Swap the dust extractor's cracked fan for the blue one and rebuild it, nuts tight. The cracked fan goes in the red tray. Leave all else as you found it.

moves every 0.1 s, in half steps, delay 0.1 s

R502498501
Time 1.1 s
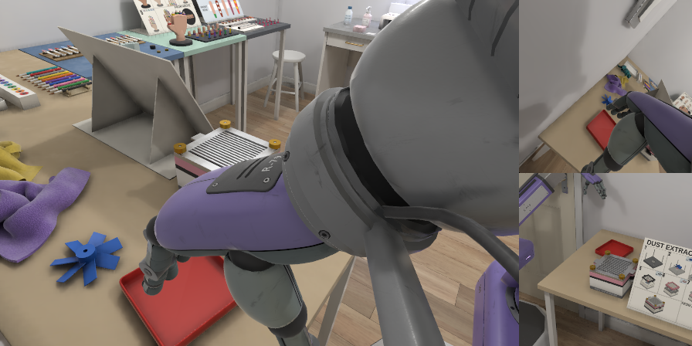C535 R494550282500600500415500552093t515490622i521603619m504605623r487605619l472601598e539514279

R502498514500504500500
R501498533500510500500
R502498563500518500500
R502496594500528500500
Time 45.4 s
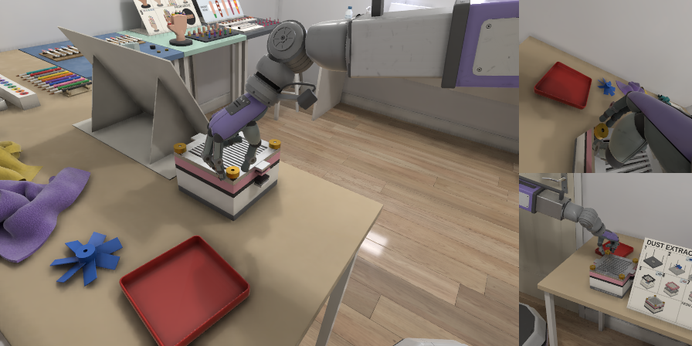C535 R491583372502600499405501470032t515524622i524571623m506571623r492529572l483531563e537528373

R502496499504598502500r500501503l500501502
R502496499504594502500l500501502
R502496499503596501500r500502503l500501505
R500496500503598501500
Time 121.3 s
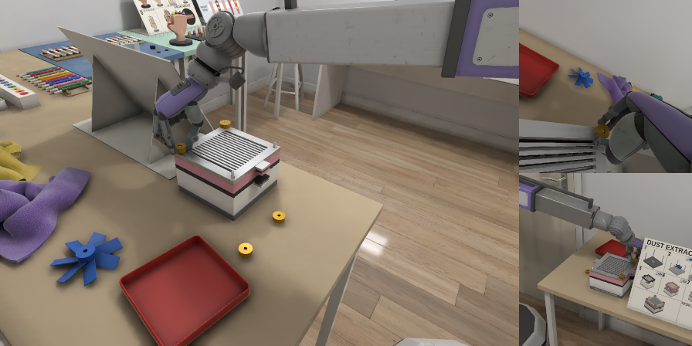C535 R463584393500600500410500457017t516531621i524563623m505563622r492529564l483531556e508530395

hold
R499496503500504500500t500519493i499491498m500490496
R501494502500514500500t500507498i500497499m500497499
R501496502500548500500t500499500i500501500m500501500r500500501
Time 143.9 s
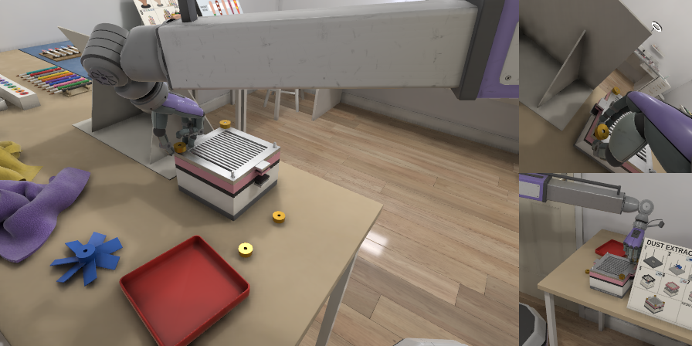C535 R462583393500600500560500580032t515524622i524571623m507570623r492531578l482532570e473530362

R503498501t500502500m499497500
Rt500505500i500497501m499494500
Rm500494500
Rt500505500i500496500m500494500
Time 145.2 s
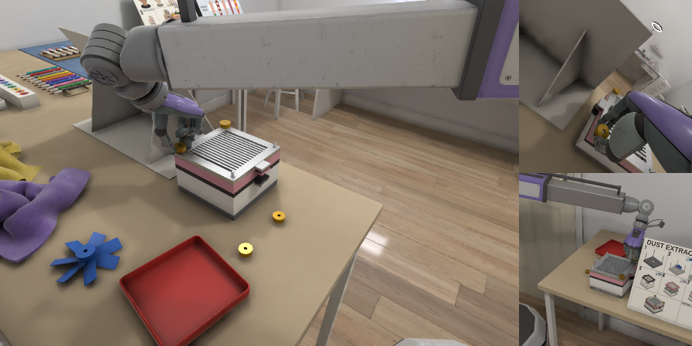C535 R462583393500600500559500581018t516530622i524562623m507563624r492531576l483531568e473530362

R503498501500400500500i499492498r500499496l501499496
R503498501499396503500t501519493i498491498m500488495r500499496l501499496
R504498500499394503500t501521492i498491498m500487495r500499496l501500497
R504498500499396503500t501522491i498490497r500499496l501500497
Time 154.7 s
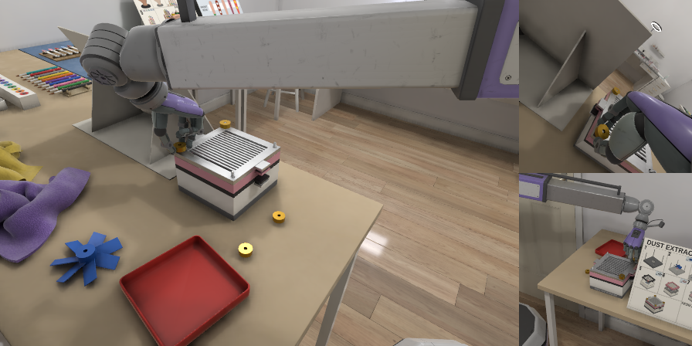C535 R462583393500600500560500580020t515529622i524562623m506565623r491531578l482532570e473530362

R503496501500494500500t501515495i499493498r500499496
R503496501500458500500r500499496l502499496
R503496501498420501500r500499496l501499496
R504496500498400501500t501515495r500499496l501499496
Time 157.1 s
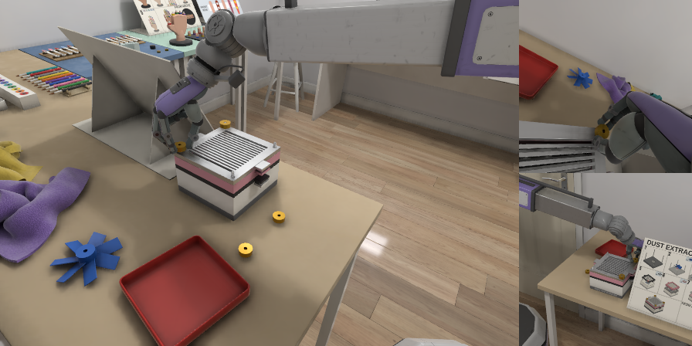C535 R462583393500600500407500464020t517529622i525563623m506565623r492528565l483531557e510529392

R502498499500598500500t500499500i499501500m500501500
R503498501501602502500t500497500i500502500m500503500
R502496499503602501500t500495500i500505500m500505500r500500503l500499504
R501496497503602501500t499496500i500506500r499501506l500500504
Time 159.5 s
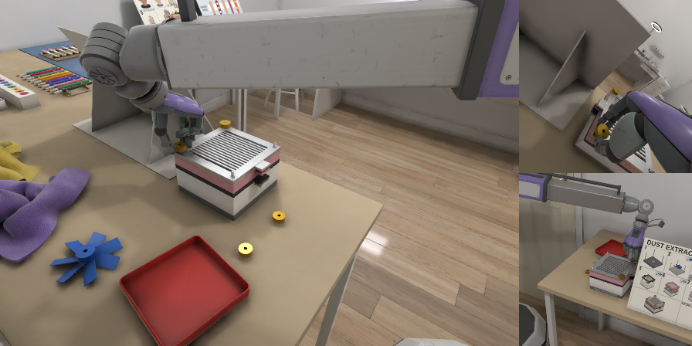C535 R462583393500600500560500580020t515529622i524564623m507565623r491531578l482532570e473529362

Rt501512496i499495499m499492497r500499497l501499498
R503498501t502517494i499494498m500490496r500499496l501499496
R503498501500494500500m500491497r500499496l502499496
R503498501500458500500i499493498r500499496l502499496
R503498501498420501500r500499496l502500496
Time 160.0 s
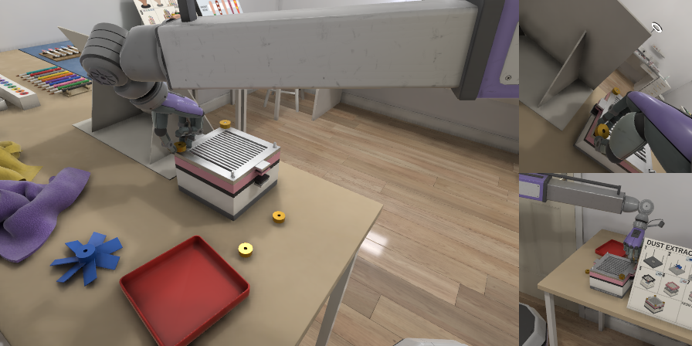C535 R462583393500600500559500581018t515531622i524563623m506564623r492530575l483531567e473529361

R504496502498400501500t501515495r500499496l501499496
R504498502501398502500t501517494i499492498m499490496r500499496l501499496
R503498501501396502500t501520493i498492498m499489496r500499496l500499496
R503498501499396503500t501522492i498491498r500499496
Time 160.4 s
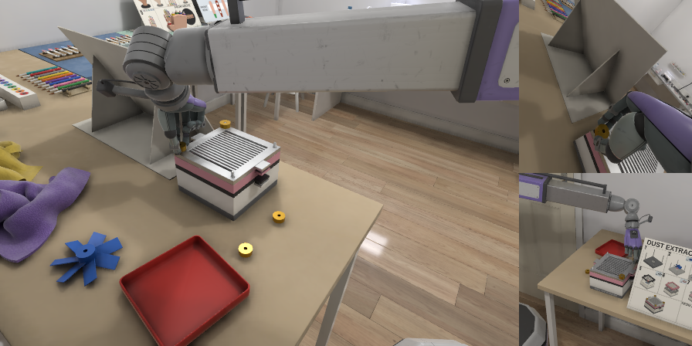C535 R462583393501600500488500599017t516531622i524562622m506564623r492529571l484530561e496529359

R503498501499396503500r500499496
R503498501499396503500r500499496l500501499
R504498502499396503500t500521492r500500496l500501499
R502498503499396503500
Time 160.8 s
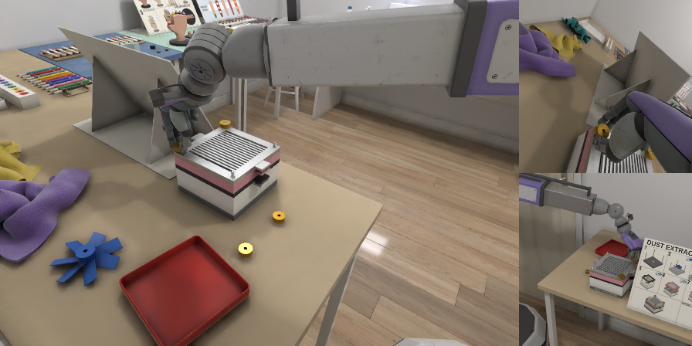C535 R462583392501600500429501570017t516532622i523563623m506564623r492528568l483530558e508528367

R502498503498396501500
R502498503497396502500
R502498503497396502500m500488495r500501497l501500500
R501498502497402502500
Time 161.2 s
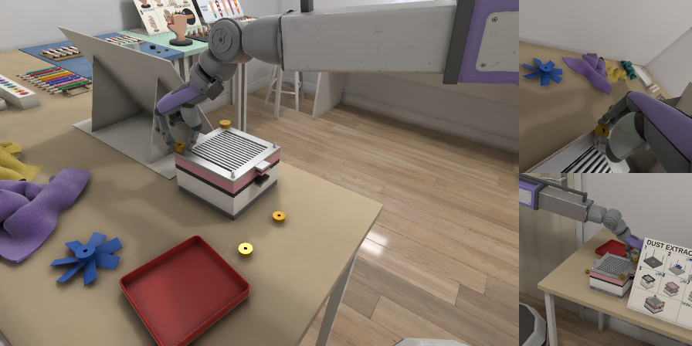C535 R463583392501600501400501502017t516532622i523563623m506564623r492528566l483531557e512528384

R501498502497436502500
hold
Rt498520492l500500501
hold
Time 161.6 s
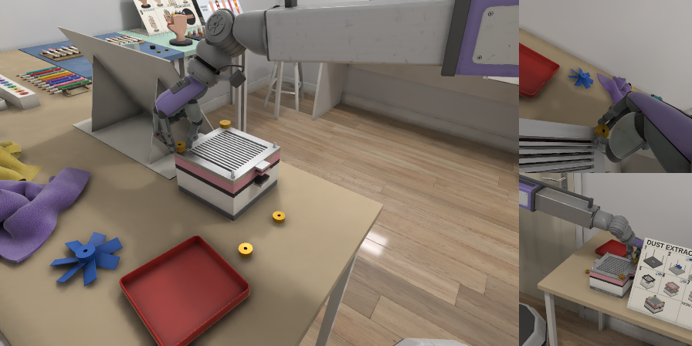C535 R463583393499600501410500457017t516532622i524563623m506563623r492529564l484531556e508529395

Rt498516494i499492498m500492497
R501496502500502500500t500505498i500497499m500497499r500500499l501500500
R501496502500512500500t501500500i500501500m500501500r500500501
R501496502499548498500t500499500r500500501
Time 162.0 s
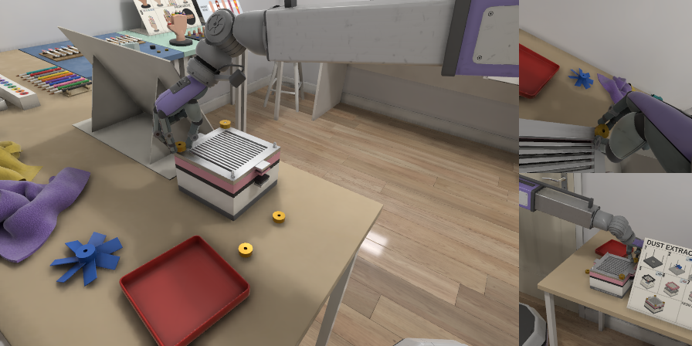C535 R463583393500600500410500457018t516531622i524563623m506564623r492529564l483531556e508529395

R503496501499584498500i499501500m500501500r499500500
R502496499500600500500t500499500i499500500m500501500r500500499
R502496499503602501500t501498500i500502500m500503500
R501498497503602501500t501494500i500506500m500506500r500500503l500499503
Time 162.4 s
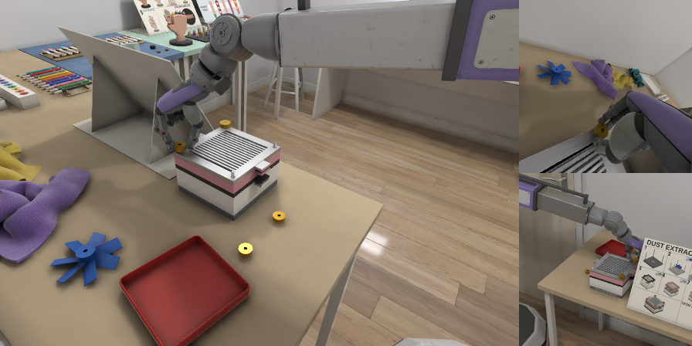C535 R463583393501600499400501507022t515529622i524565623m506565623r492529565l484531556e512528384

R501498497503602501500i500507500r500499505l499500508
R502496499503602501500t499497500i500504500r499501509l499500507
R500496500503602501500t499500500i500501500l499502510
R500496500503602498500i500499500r499502505
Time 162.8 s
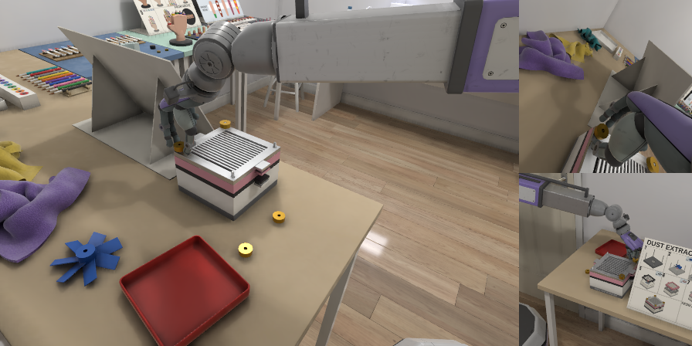C535 R463583393500600498431501573033t516524622i524572623m506571623r492528570l483530562e508528367

R500498500503604498500r500502504l500502506
R503498501502604499500i500499500l500501502
R503500501501604497500r500501502l500501502
R503500501501604497500l500500502
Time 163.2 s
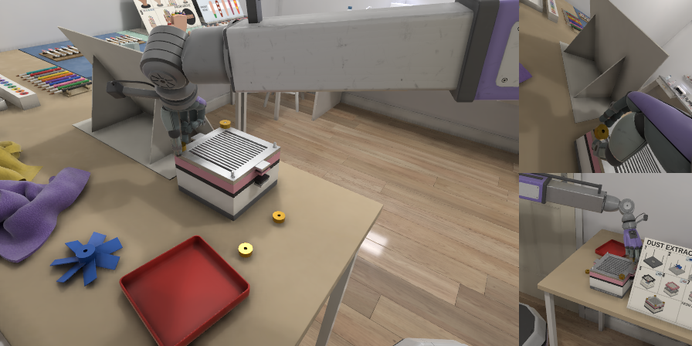C535 R463583393499600499509501600032t515524622i524571623m506571623r492531577l482532569e486529359

R500498500501598497500
R500496500501562497500
R503496501
hold
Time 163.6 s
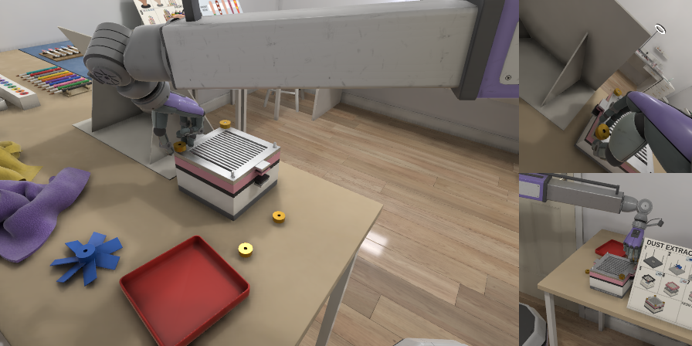C535 R462583393499600501559500581032t515524622i524570623m506571623r492532579l482532571e474529361

R503498501499500498500
Rt500503500i500498500m500497500
Rt500506500i500495500m500494500
Ri500494500
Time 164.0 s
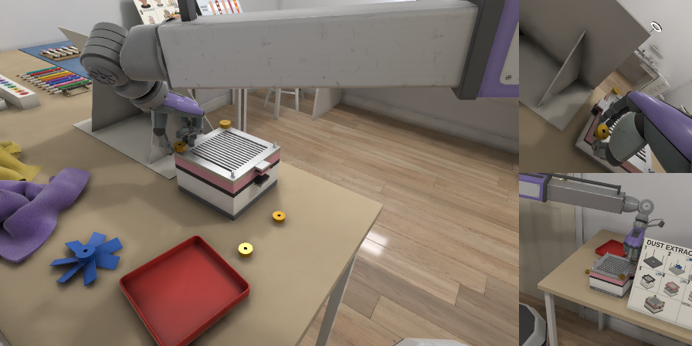C535 R462583393500600500560500580031t515525622i524570623m506570623r492532579l482532571e473529362

Rt500505500i500494500m500494500
Rt500500499i500494500m500494500
Ri500498500m500494500
Rt500509497i499496499m500496498r500499498l501500499
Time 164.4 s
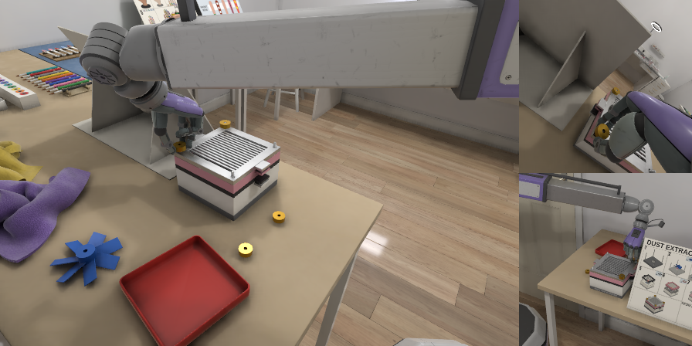C535 R462583393500600500560500580021t515529623i524564623m506564624r492532579l482532571e473529362

Rt501518494i499493498m500494496r500499496l501499497
R502498499500494500500t502524492i498490498m500491495l502499496
R503496501500458500500i498489497r500499496l502499496
R504496502498420501500t503521492r500499496l502500496
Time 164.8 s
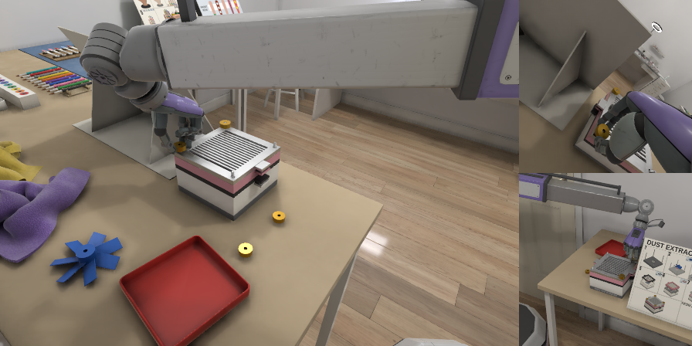C535 R462583393500600500559500581018t515531621i524563623m506563623r492531576l482531568e473529361

R504496502498400501500m500489495r500499496l501499496
R503496501501396502500t502520492r500499496l501499496
R503498501501396502500m499490496r500499496l501499496
R503498501499396503500r500499496
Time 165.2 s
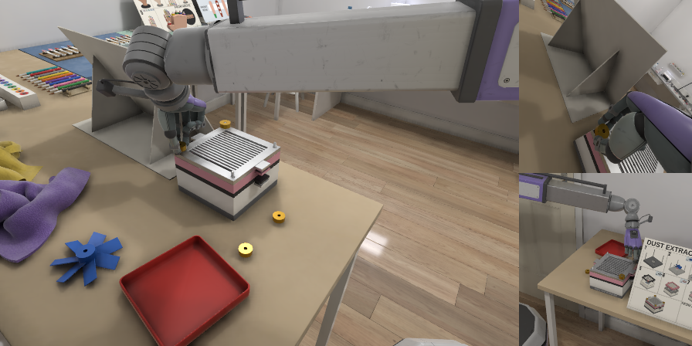C535 R462583393501600499497501600017t516531622i523563623m506563622r492530572l484530563e491529359

R503496501499394503500r500499496l500500498
R503496501499396503500r500499496
R504498502499398503500
R504496502499396503500t500520493r500500496l500501499
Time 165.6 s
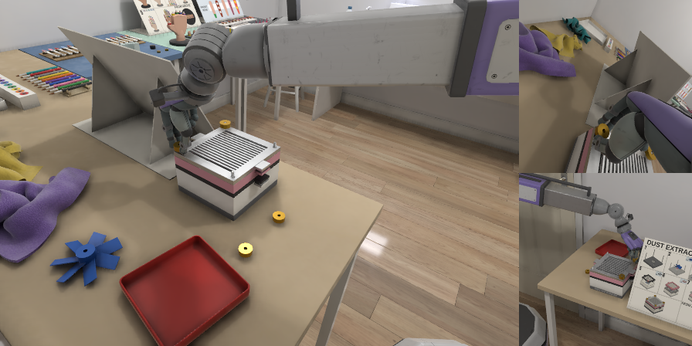C535 R462583392501600500429501570017t517531621i523563623m505562623r492528568l484530559e508528367

R502496503499396503500
R502496503497396502500
R502496503497396502500
R501496502497402502500t499519492r500501497l501501500
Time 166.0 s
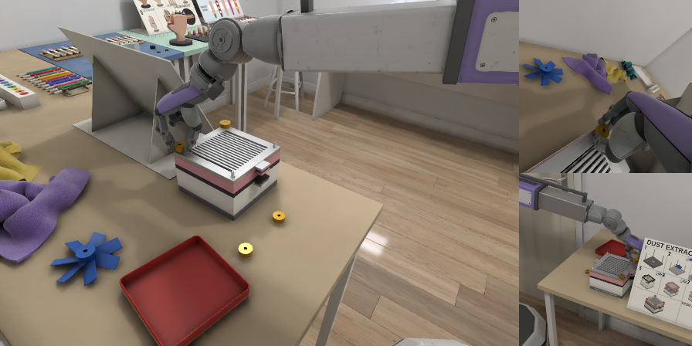C535 R463583393501600501400501502017t517531622i523563623m505562623r492528565l483530557e512528384

R501496502497436502500
hold
hold
hold
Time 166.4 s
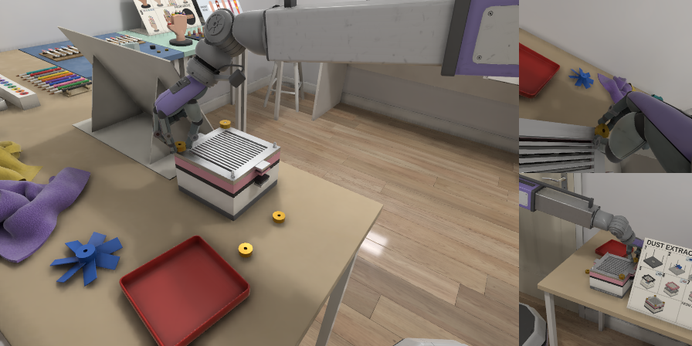C535 R463583393500600500410500457016t517531622i524563623m505562623r493529564l483531556e508529395

R501496502500504500500t499510497i499494499m501496498r500500499
R501494502500514500500t500500501i499500500m500501500r500500501l500500501
R501494502500548500500t500499500i500501500r499500500l500500501
R501496502500582500500r500500499l500500499
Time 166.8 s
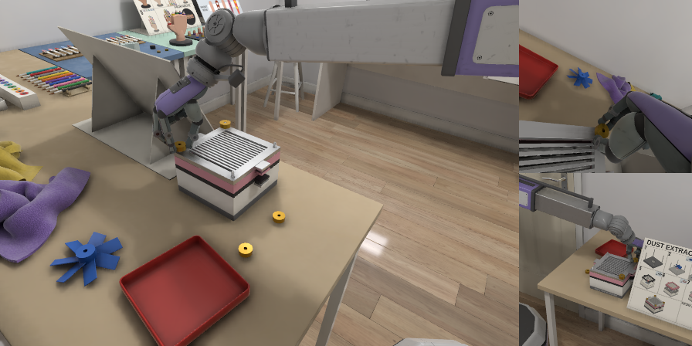C535 R463583393500600500408500461019t517530622i524564623m506563623r493529564l483531556e508529394

R503498498500598500500t500500499m500501500r500500499l500500499
R503498498500602500500i500501500m500502500
R501496497503602501500t501496500i500505500m500506500r500500501l500500501
R501496497503602501500t499496500i500506500m500506500r499501505l500500508
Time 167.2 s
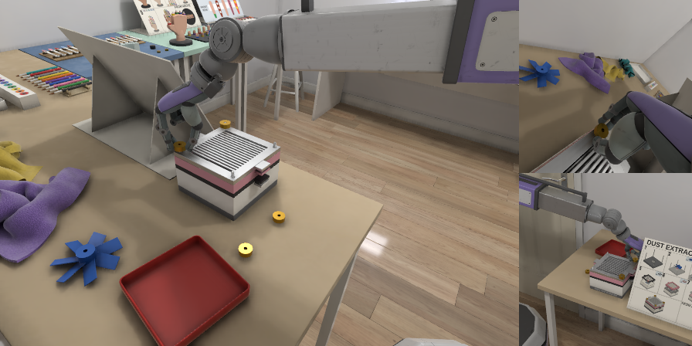C535 R463583393501600499403501525021t517529622i524566623m505565623r493529564l483531556e513528379

R502496499503602501500m501505500r499500506l500499508
R500498500503602501500i500501500m501502500l500500506
R500498500503604498500t499499500r500500506l500501507
R501498502503604498500
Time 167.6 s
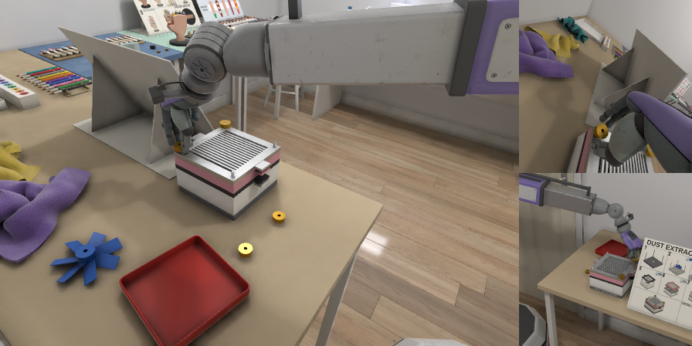C535 R463583393500600499446501584031t516525622i524571623m506571623r492529571l482530562e505528364

R501498502503604498500r500501503l500501506
R503498501502604499500r500501502
R502498499501604497500r499501502
R502500499501596497500r499501502l500501502
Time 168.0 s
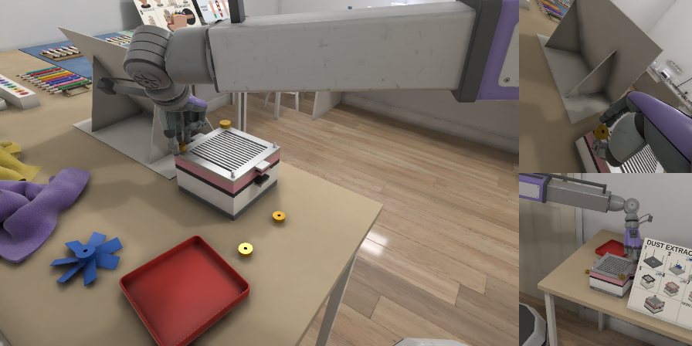C535 R463583393499600500519501598031t516525622i524570623m506571623r492530576l482531568e486529359

R501498502501562497500
hold
R504496500499504498500
hold
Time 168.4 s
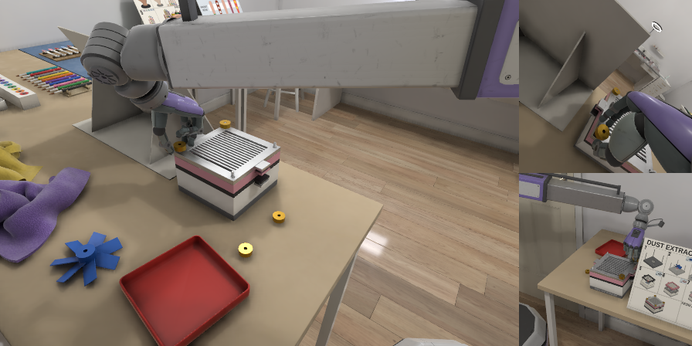C535 R462583393500600501560500580031t516525622i524570623m506571623r491531578l482532570e473529362

Rt499502500i500497500m500499500
R501498502t499505500i500494500m500495500
Ri500494500
Rt500505500i500494499m500495500
